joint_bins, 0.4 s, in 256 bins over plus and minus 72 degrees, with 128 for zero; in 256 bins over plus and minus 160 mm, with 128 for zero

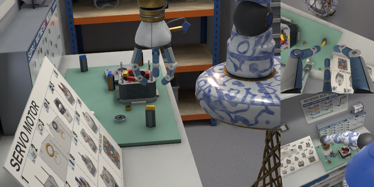R joints -45 8 -12 117 2 55 -49, 369 204 159, 0 0 -100, 17 98 0, 41, tips 0 -29 146, 24 14 147, -25 14 147. Torso joints 536. Base. Camera 451 1180 583, -4 -90 -43, -100 7 -5

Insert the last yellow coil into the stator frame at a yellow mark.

135 139 131 134 131 111 98 75 128 128 128 128 128 128 128 128 128 128 128 128 128
